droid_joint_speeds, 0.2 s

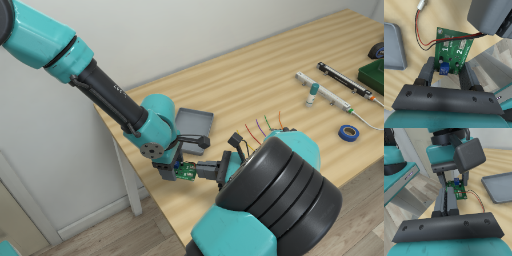R joints -3 52 86 51 83 47, 575 -50 134, -41 88 -23, 91 42 0, 4. L joints -24 40 118 -29 26 -16, 552 36 93, 7 -15 -99, -91 -42 0, 54. Camera 203 -330 770, 53 45 -72, 65 -76 1

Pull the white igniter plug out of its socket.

[0.00, -0.08, 0.15, -0.25, -0.28, -0.01, 1.00, 0.31, 0.08, -0.44, 0.23, 0.33, -0.56, 0.53]
